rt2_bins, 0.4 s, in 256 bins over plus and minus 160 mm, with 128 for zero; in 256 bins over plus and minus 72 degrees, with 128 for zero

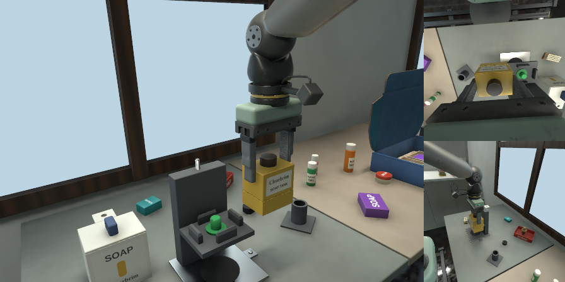R 389 15 200, 0 0 -100, -2 100 0, 74. Camera 38 348 413, 81 -50 -31, -54 -84 -4

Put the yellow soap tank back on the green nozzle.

0 145 188 139 128 128 128 106
